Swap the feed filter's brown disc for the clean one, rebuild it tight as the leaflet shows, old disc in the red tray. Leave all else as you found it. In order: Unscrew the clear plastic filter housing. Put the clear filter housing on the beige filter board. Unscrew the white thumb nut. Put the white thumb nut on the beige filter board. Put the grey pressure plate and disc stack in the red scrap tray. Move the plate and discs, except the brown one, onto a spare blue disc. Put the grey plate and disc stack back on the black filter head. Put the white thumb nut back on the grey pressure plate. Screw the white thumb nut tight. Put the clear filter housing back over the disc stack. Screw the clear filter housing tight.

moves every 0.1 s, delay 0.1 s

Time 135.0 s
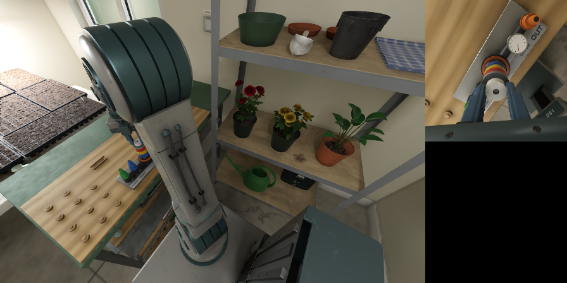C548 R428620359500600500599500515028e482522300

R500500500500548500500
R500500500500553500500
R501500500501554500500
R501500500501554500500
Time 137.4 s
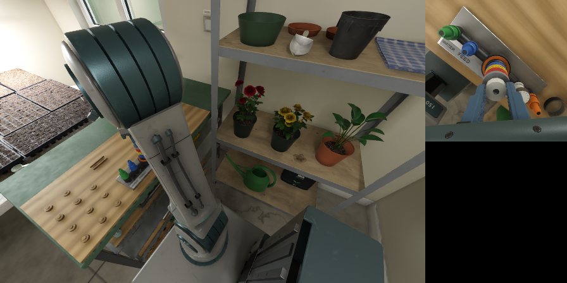C548 R428621359500600500487500599028e479522298

R499499500500541500500
R499499500500520500500
hold
hold
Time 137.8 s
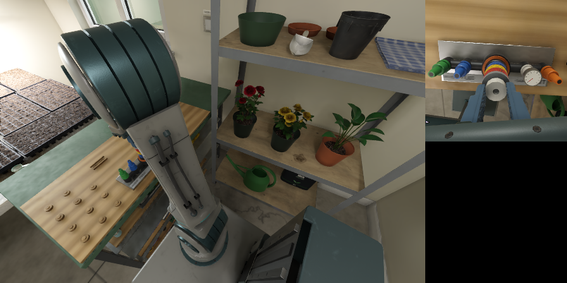C548 R428621359500600500534500594028e479522297

R499499500500500500510
R499499500500500500509
R500500501500496500500
R501500501500477500500
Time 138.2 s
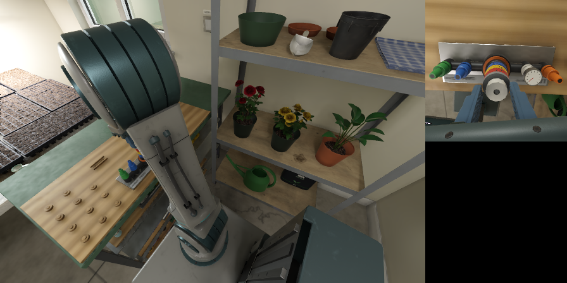C548 R428620359500600500534500594037e479523298

R500500500500457500500
R500500499500448500500
R500500500500447500500
R500500500499447500500
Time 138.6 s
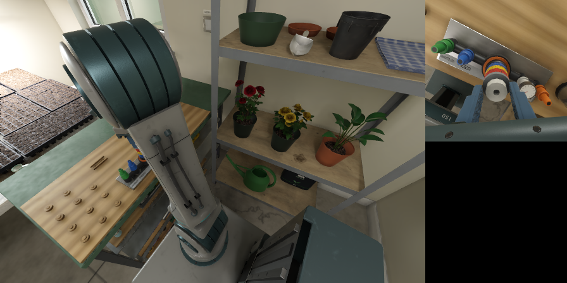C548 R428620359500600500473500596037e480522298

R500500500499446500500
R500500500500446500500
R500500500500447500500
R500500500500447500500
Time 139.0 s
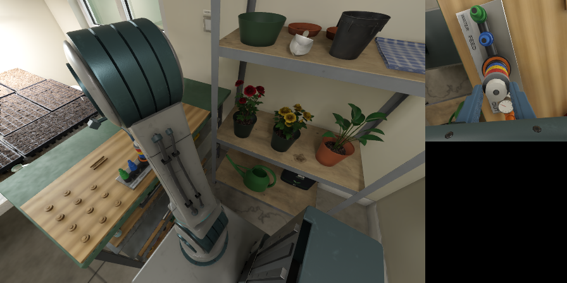C548 R428620359500600500412500547037e480522298

R500500500500446500500
R500500500500446500500
R500500500500447500500
R500500500500447500500
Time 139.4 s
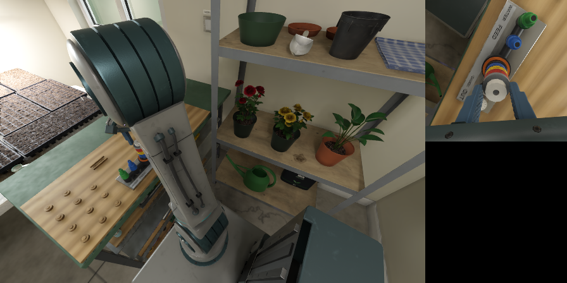C548 R428620359500600500405500468037e481522299

R501500500500447500500
R501500500499446500500
R500500500499446500500
R500500500500447500500
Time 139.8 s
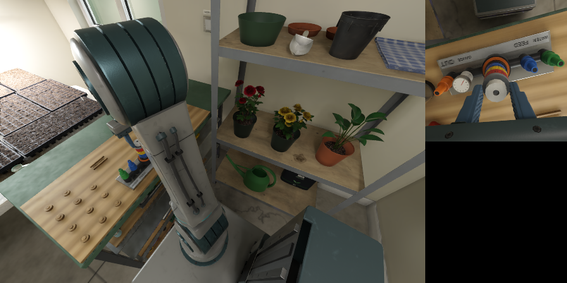C548 R428621359500600500457499410037e481522299

R500500500501447500500
R500500499500447500500
R500500500500447500500
R500500500500446500500
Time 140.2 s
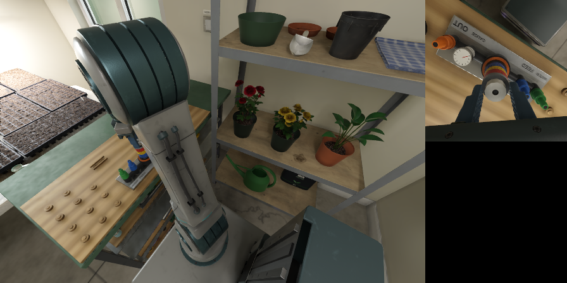C548 R428621359500600500535500406037e482522300

R500500500500446500500
R500500500500447500500
R500500500500447500500
R500500500500447500500
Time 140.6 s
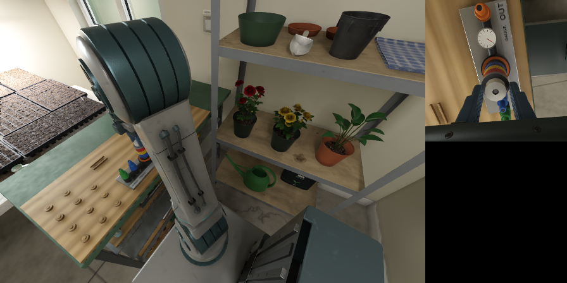C548 R428621359500600500592500460037e482522300

R500500499500450500500
R500500500500469500500
R500499500500489500500
hold
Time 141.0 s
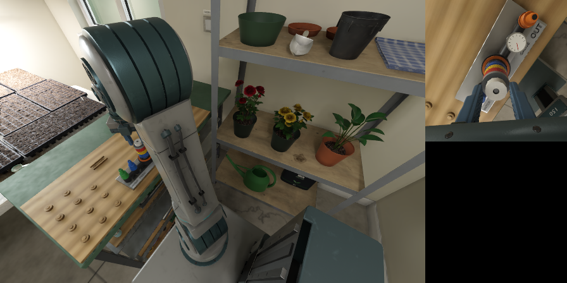C548 R428621359500600500599500517037e482522300

hold
R500500500500500500463
hold
hold
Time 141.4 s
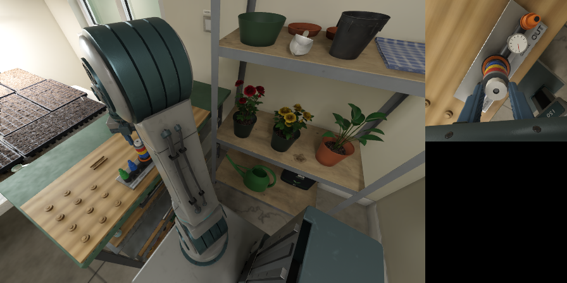C548 R428620359500600500598500518028e482522300

hold
R500500500500504500500
R500500500500523500500
R500500500500542500500
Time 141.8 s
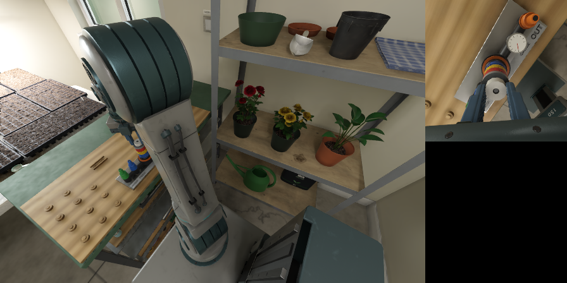C548 R428620359500600500600500503028e482522300

R500500500500551500500
R501500500500553500500
R501500500500554500500
R501500500500554500500
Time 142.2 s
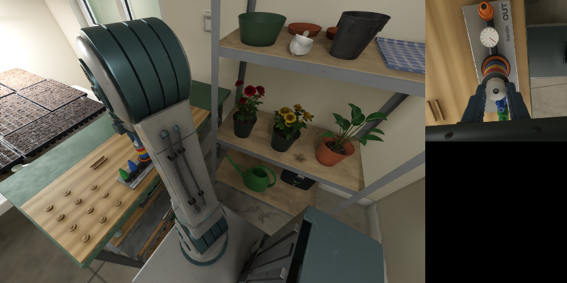C548 R428620359500600500573500432028e482522300

R501500500500554500500
R502500500500553500500
R502500500500553500500
R502500499500554500500
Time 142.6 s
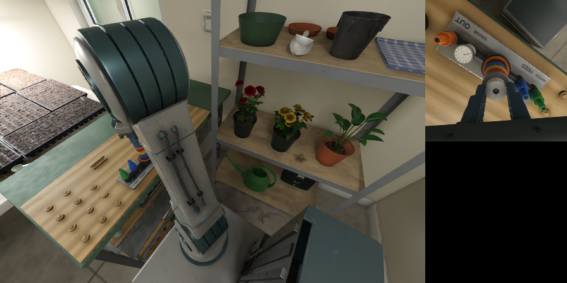C548 R428621359500600500502500400028e482522299

R502500499500554499500
R502500499500553499500
R502500499500553499500
R502500499500554499500
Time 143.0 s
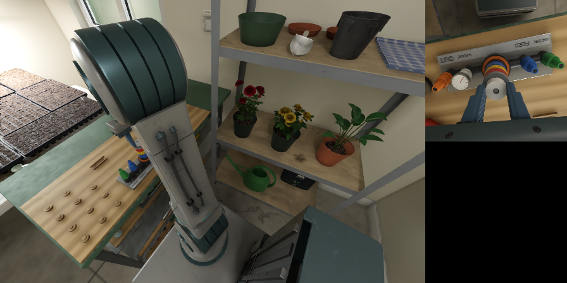C548 R428621359499600500429499430028e481522299

R502500498500554499500
R502500498500553499500
R501500498500553499500
R501500498500554499500
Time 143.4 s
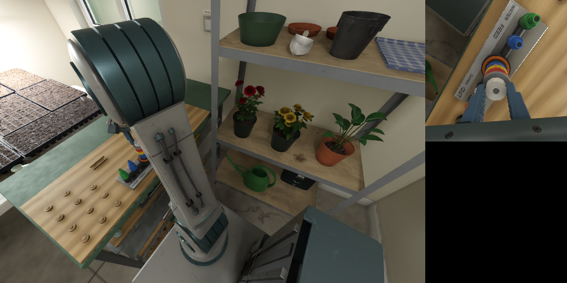C548 R428621359499600500400499503028e481522298

R501500498500554499500
R501500498500553499500
R500500498499553499500
R500500499499554500500
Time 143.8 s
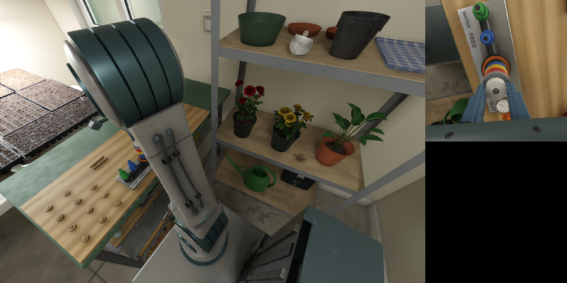C548 R428621359500600501433499574028e480522298

R500500499499554500500
R500500499499553500500
R500500499499553500500
R499500500499550500500
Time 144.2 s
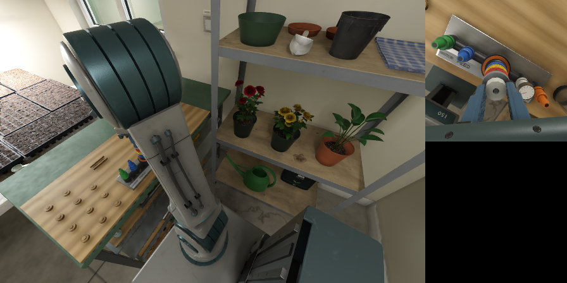C548 R429621359500600501507499600028e480522298

R499500500499531500500
R499500500499511500500
hold
hold
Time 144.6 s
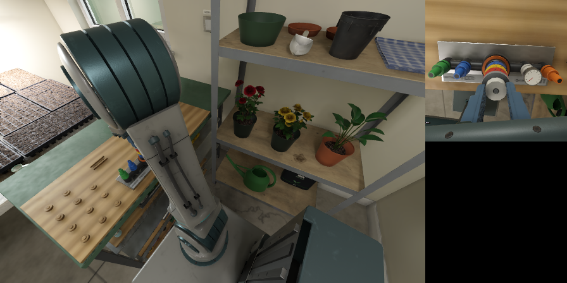C548 R429621359500600500534500594028e479522297

R499500500500500500510
R499500500500500500509
hold
hold
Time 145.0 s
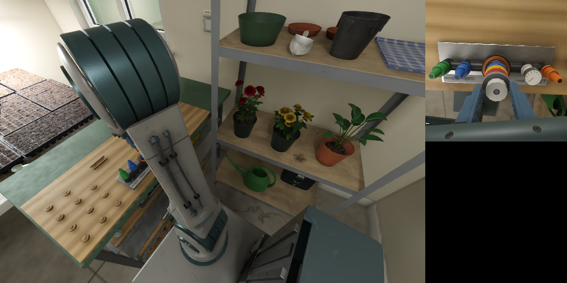C548 R428621359500600500534500594037e479523297

R501500501499496500500
R500500500499477500500
R500500500500457500500
R500500500500448501500
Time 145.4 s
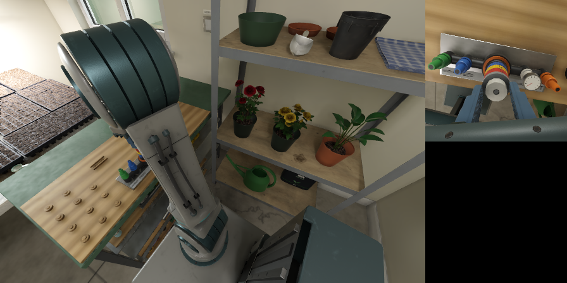C548 R428621359500600500502500600037e479523298

R500500500500447501500
R500500500500447500500
R500500500500447500500
R500500500500447500500
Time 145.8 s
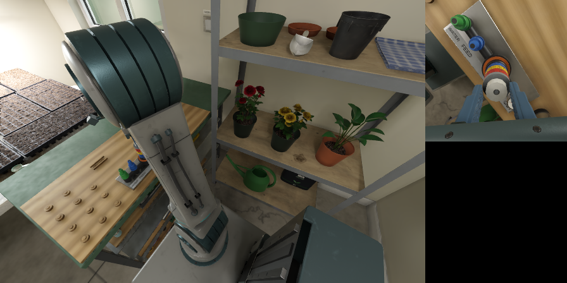C548 R428621359500600500430500571037e480522298

R500500500500446500500
R500500500500446500500
R500500500500447500500
R500500500500447500500
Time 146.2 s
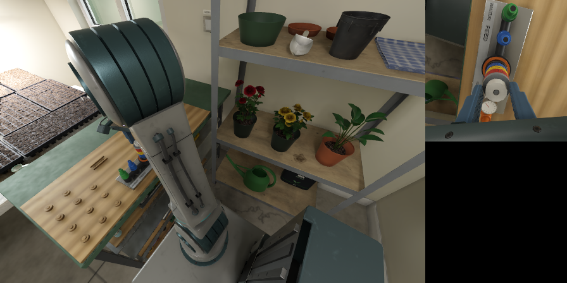C548 R428621359500600500400500498037e480522299

R500500500500446500500
R500500500500446500500
R501500500500447499500
R501500499500447499500
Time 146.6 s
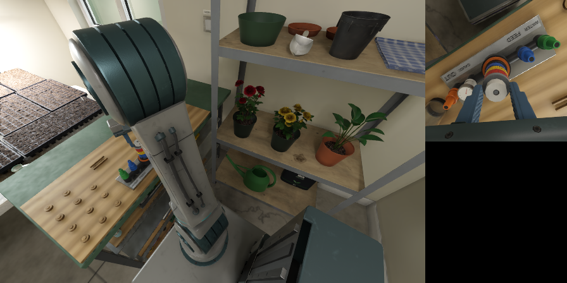C548 R428621359500600500432500427037e481522299

R500500500499447500500
R500500500499447500500
R500500500500446500500
R500500499500446500500
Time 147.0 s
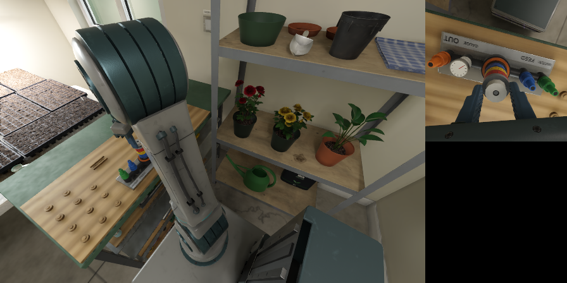C548 R428621359500600500506500400037e481522299

R500500500500447500500
R500500500500447500500
R500500500500447500500
R500499500500446500500
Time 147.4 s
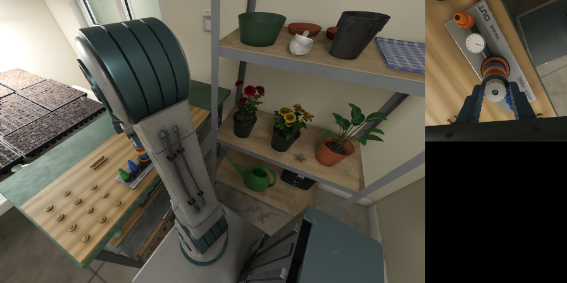C548 R428621359500600500576500435037e482522300

R500500500500446500500
R500500500499447500500
R500500500499451500500
R500500501500469500500
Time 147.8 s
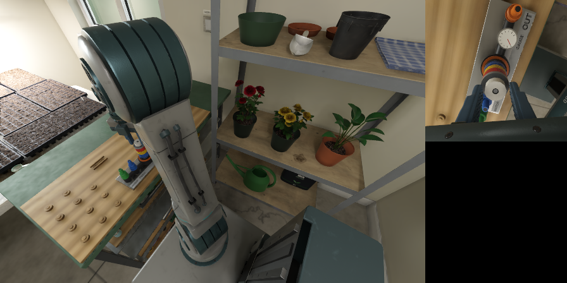C548 R428621359500600500600500507037e482522300

R500500500
R500500500500498500500
R500500500
hold
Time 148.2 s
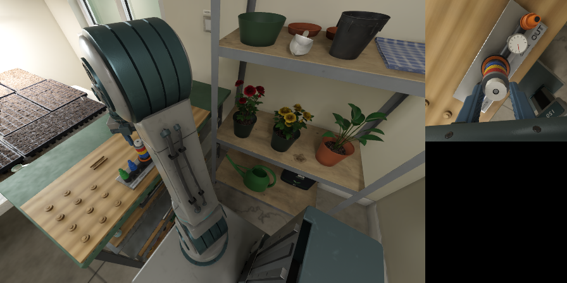C548 R428621359500600500598500518037e482522300

R500500500500501500463
hold
hold
hold
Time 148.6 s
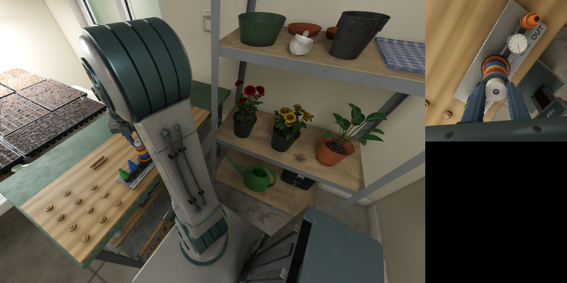C548 R428621359500600500599500517028e482522300

R500500500500503500500
R500500500500522500500
R500500500500543500500
R501500500501552500500
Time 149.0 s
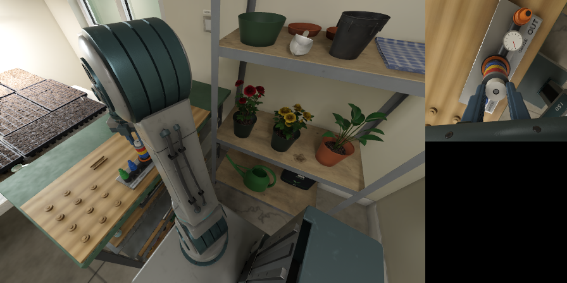C548 R428621359500600500599500485028e482523300

R501500500501553500500
R501500500500553500500
R501500500500553500500
R501500500500554500500
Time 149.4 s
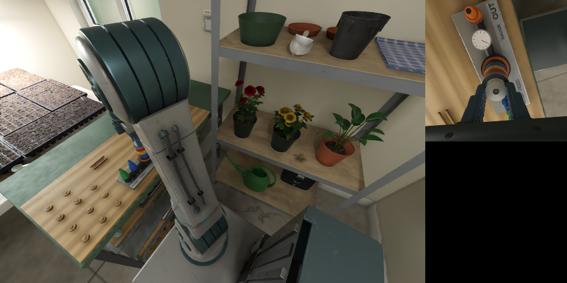C548 R428621359500600500558500419028e482522300

R502500500500554500500
R502500500501554500500
R502500499501553500500
R502500499500553499500
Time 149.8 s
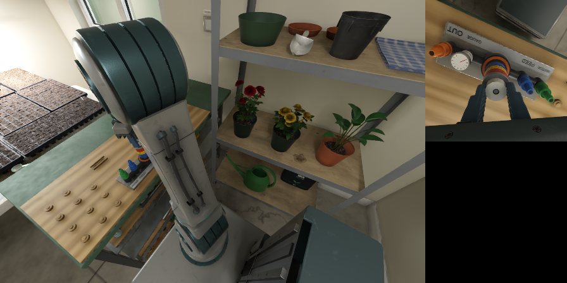C548 R428621359499600500481500402028e481522299

R502500499500554499500
R502500499500554499500
R502500499500553499500
R502500499500553499500
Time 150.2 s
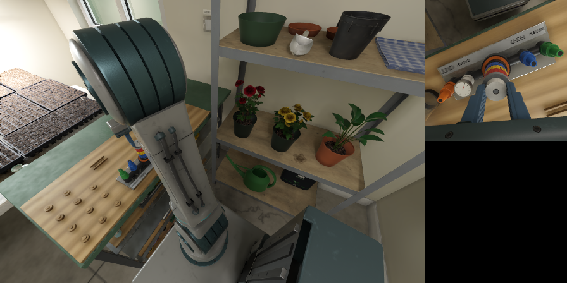C548 R428621359499600500416499445028e481522299

R502499498500554499500
R502499498500554499500
R501499498500553499500
R501499498500553499500
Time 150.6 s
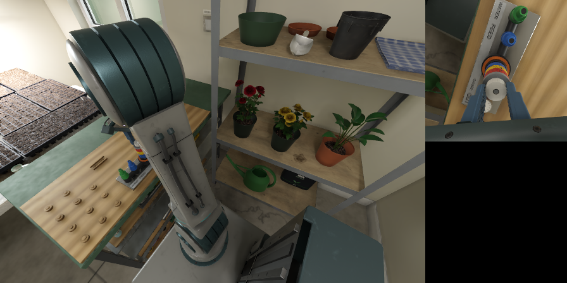C548 R428621359499600500403499523028e480522298

R501499498500554499500
R501499498499554500500
R501499499499553500500
R500499499499553500500
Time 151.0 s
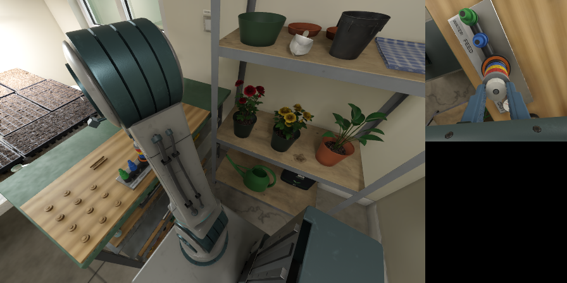C548 R429621359500600500449499586028e480522298

R500499499500554500500
R500499499500554500500
R500499499499550500500
R500499500499531500500
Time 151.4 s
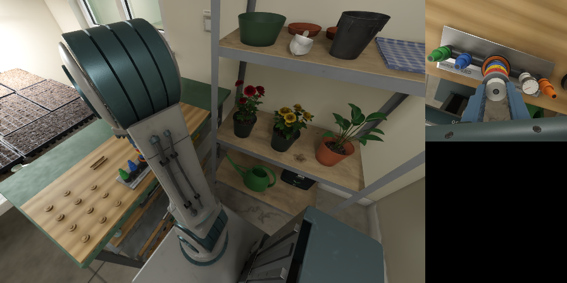C548 R429621359500600500525500597028e479522297

hold
hold
hold
R500499500500500500510
